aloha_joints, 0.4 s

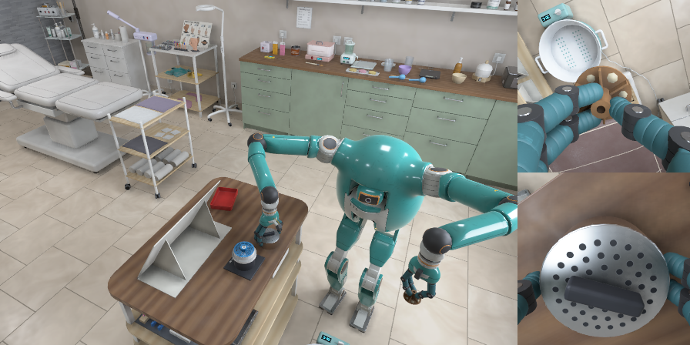R joints 89 84 -76 115 -90 75 -109, 450 -302 834, 1 0 -100, 94 -33 0, 90, tips 0 -54 146, 12 53 147, -12 53 147. L joints 126 80 -97 95 -69 86 112, 518 299 999, -1 0 -100, 29 96 -1, 4, tips 0 12 145, 12 -9 147, -12 -9 146. Torso joints 419. Base. Camera 1335 283 1929, -66 -48 -58, -58 81 -1
[2.205, 1.395, -1.689, 1.659, -1.212, 1.509, 1.956, 0.03, 0.000, 0.012, 0.145, 0.012, -0.009, 0.147, -0.012, -0.009, 0.146, 1.555, 1.473, -1.330, 2.000, -1.578, 1.303, -1.910, 0.71, 0.000, -0.054, 0.146, 0.012, 0.053, 0.147, -0.012, 0.053, 0.147, 0.419, 0.000, 0.000, 0.000]

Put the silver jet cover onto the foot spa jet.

[2.205, 1.395, -1.689, 1.659, -1.212, 1.510, 1.956, 0.00, 0.000, 0.000, 0.140, 0.012, 0.002, 0.142, -0.012, 0.000, 0.142, 1.558, 1.475, -1.328, 2.001, -1.575, 1.306, -1.910, 0.56, 0.000, -0.031, 0.145, 0.012, 0.034, 0.147, -0.012, 0.034, 0.146, 0.419, 0.000, 0.000, 0.000]
